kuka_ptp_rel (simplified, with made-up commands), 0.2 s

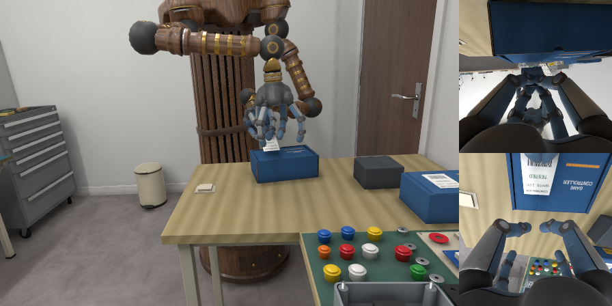R joints 41 86 -100 104 81 -81 35, 683 -158 179, 6 -1 -100, 87 49 4, 90, tips 0 -25 179, 25 0 179, 0 85 179, -84 0 179. L joints 41 28 -114 124 -34 -86 16, 549 -110 143, 88 -17 -44, -14 80 -59, 0, tips 0 9 178, 9 -1 179, -1 -11 177, -10 0 178. Torso joints 388. Base. Camera 1510 -674 440, -88 36 -31, 40 91 -8

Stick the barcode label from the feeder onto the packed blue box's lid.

R: PTP_REL {A1 -0.45, A2 -1.45, A3 0.04, A4 -1.77, A5 2.93, A6 -1.05, A7 -1.98}
R: GRIP(89.9)
L: PTP_REL {A1 -1.40, A2 -0.79, A3 2.33, A4 -2.25, A5 0.08, A6 1.34, A7 -0.03}
L: GRIP(0.0)
